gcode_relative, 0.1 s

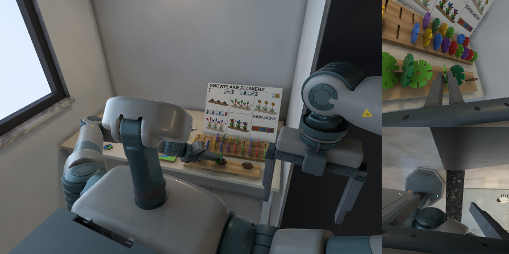R 185 -277 421, 0 0 -100, 0 -100 0, 128. L 652 104 66, 66 -48 -58, 11 -70 71, 12. Base. Camera -216 -247 845, 74 40 -54, 44 -89 -5

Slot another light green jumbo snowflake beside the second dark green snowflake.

T2 G91 G1 X-1.6 Y11.5 Z12.3
